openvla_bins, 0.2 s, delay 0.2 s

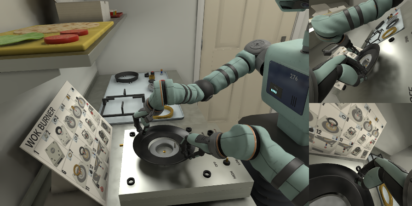R -43 106 695, 6 89 46, -77 -25 59, 0, tips 12 35 102, 16 45 104, 5 45 104. L 104 158 581, -22 74 64, 74 55 -38, 0, tips 14 -33 103, 24 -43 104, 6 -45 104. Base. Camera 537, -4 -88 -47

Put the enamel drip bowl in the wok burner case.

128 128 128 128 128 128 0 128 128 128 128 128 128 128 128 128 128 128 128 128 128 128 0 128 128 128 128 128 128 128 128 128 128 128 128
